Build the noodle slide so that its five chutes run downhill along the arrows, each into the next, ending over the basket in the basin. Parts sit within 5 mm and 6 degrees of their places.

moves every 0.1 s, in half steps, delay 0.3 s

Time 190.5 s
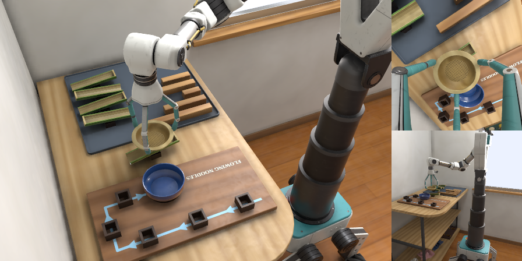C545 R469708443501600500580499440119t500434699i557533699m444533700e515649519

R527514416
R519512438
R513510461
R508508479
R505504490
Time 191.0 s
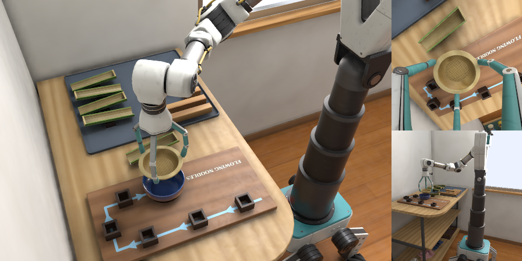C545 R475710421501600499580499440119t500434700i557533700m444533699e516650502

hold
hold
hold
hold
hold
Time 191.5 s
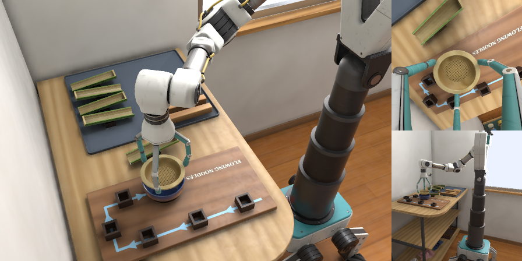C545 R476712417500600499580499440119t500434700i557533700m444533699e517650500

hold
R501498502
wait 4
R503504498i493498500m505496500
R503510501
R503520501
R503528501
R502532499
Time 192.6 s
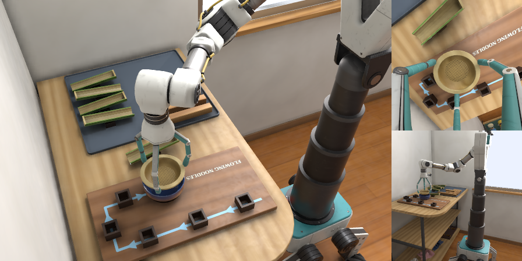C545 R476712418500600499580499440119t500434700i557534700m444533699e517650500

R502530499i495496500m507497500
R502522499
R502514499
hold
hold
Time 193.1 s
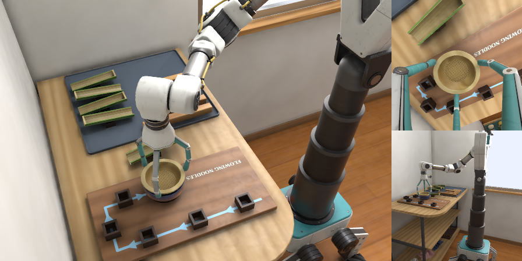C545 R476718418501600499580499440119t500434700i557534699m443532699e518651500

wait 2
Rt500502500i497498500m503499500
Rt500499500i500500501m500500501
Ri501501500m499500500
Rt500498500i501501500m499501500
Rt500498500i502501500m498501500
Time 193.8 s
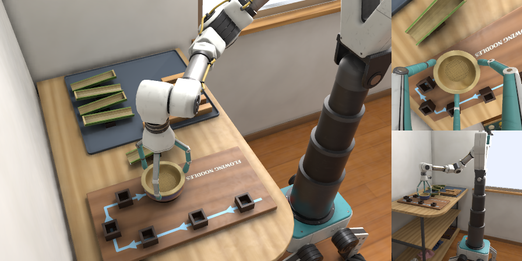C545 R476720418500600499580499440120t500434700i558533699m443533699e518652500

Rt500497500i503501500m497501500
Rt500492500i507504500m492504500
Rm493504500
Ri505503500
Ri502501500
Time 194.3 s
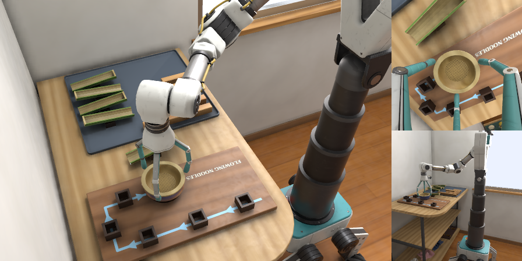C545 R476720418500600499580499440129t500429700i562536700m439535699e518652500

R504494500
R504488500
R504474500
R502456499
R502442499
R502438499
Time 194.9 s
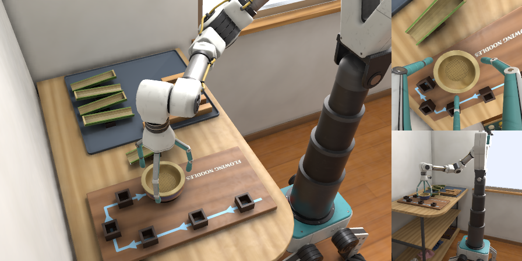C545 R476719418500600499580499440139t500424700i566538700m434538700e518651500

R503446501
R502462499
R502476499
hold
hold
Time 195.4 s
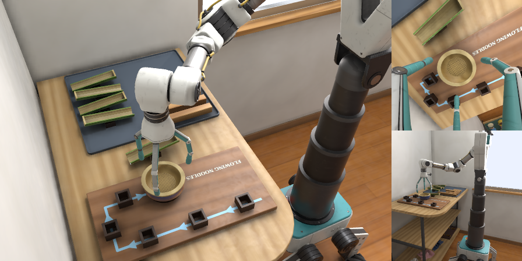C545 R476709418500600499580499440139t500424700i566538700m434538700e516649501

hold
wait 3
Re498506497
R504496500e496510498
Re495516496
Re492520498
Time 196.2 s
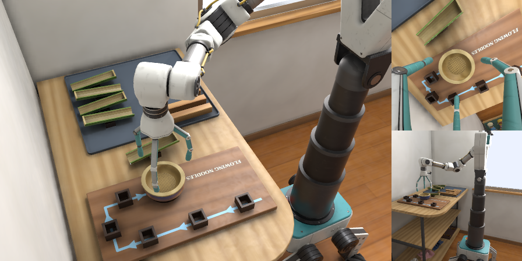C545 R476707418500600499580499440139t500424700i566538700m434538700e515649500

R502496499e491524497
Re488528496
R502496499e487532494
Re487536494
Re485538495
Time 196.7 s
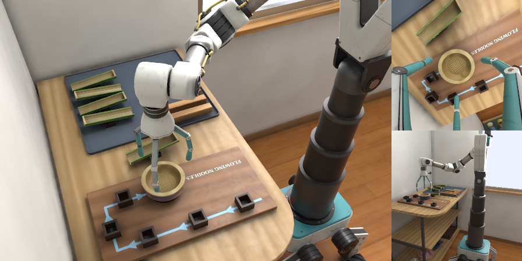C545 R476707418500600499580499440139t500424700i566538700m434538700e514653500

Re484538494
Re483538492
Re485538491
Re485538491
Re483536492
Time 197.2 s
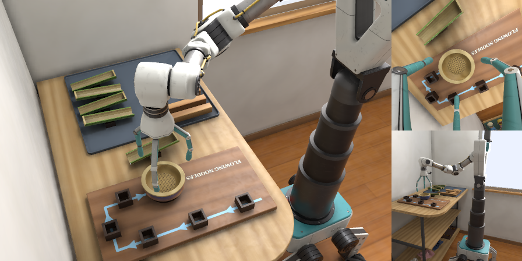C545 R476707418500600499580499440139t500424700i566538700m434538700e512660499

Re478530495
Re471522502
Re466516505
Re464514507
Re468510506
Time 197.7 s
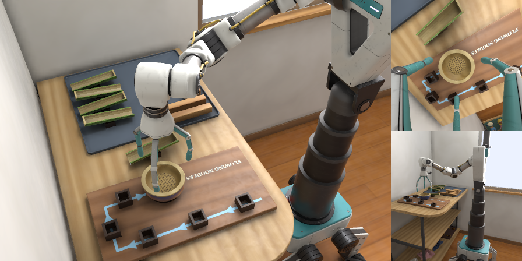C545 R476707418500600499580499440139t500424700i566538700m434538700e508667498

R502500499e474506507
Re480502506
hold
hold
hold
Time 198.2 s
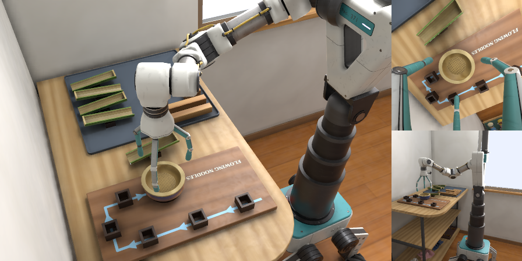C545 R476707418500600499580499440139t500424700i566538700m434538700e502669499

hold
R502496511t500503500i498498500m503498500
R502492525500502500500t500508500i493496500m508496500e490494528
R500488555502510499500t500511500i490494500m510494500e481482562
R498486582502520499500t500511500i490494500m510494500e475466594
R499488591503532498500t500511500i490494500m510494500e475454606
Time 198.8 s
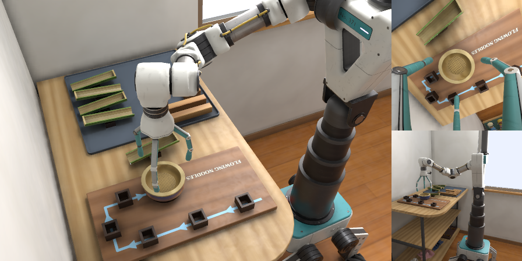C545 R476707418500600499580499440136t500426700i565537700m436537700e501669501

R498492587502540496500t500511500i490494500m510494500e479448604
R500496574502548496500t500511500i490494500m511494500e481442593
R500498567504550495500t500512500i490494500m511494500e484440586
R501500564504552495500t500512500i490494500m510494500e487436580
R501500564504552495500t500512500i490494500m510494500e490434577
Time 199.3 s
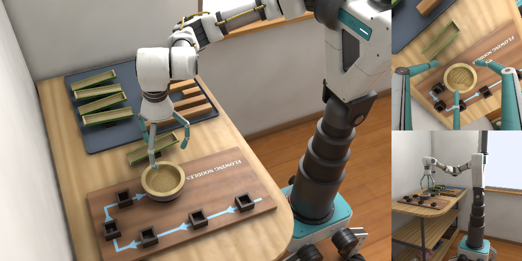C545 R475705433501600500569499427099t500444700i549528700m452528699e497661519

R499500562504552495500t500512500i489494500m510494500e495434574
R499500562504552495500t500512500i489494500m510494500e501446568
R499500562504552495500t500513500i489494500m510494500e507466562
R499502562504552495500t500502499i497499499m502499499
R499502562505552497500t500505499i494497499m506496499
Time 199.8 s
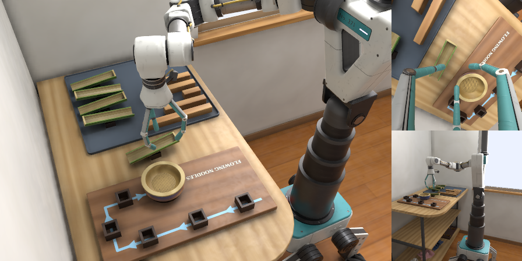C545 R475706446504600501539500408062t500463700i533519700m468518700e495649534

R498502560505552497500t500502500i497498500m503498500
R498502560505550497500t500504500i496497500m504498500
R499502562505550497500t500504499i496497499m504498499
R499504562508550497500t500501500i499500500m501500500
R499504562508552497500t500499501m500500501
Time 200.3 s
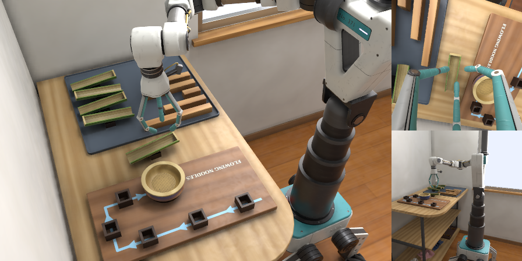C545 R474706458507600502505502400041t500473699i523514699m477513699e498647544

R499502562508552497500t500498501
R499502562506552498500
R499504562506552498500
R499504562508552497500
R499506562509550499500
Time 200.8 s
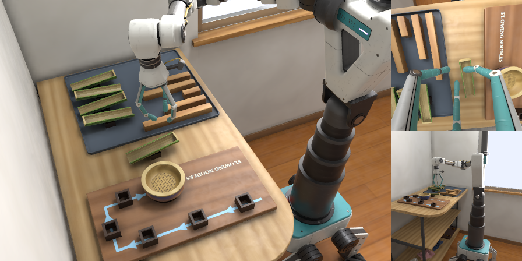C545 R474707471510599503471506405039t500474700i522513699m478513700e502646554

R498504560509550499500
R499506562509550499500
R499504562509552499500
R501506561509552499500
R498506560509552499500e526486540
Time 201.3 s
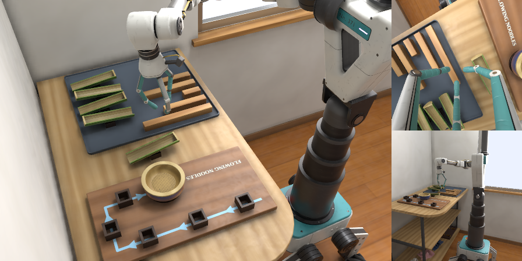C545 R474709483512599504440511421039t500474700i522513699m478513700e506645563

R500506559511550498500e525484539
R498506560511550498500
R498506560511550498500
R498506560510552501500
R499508562510552501500
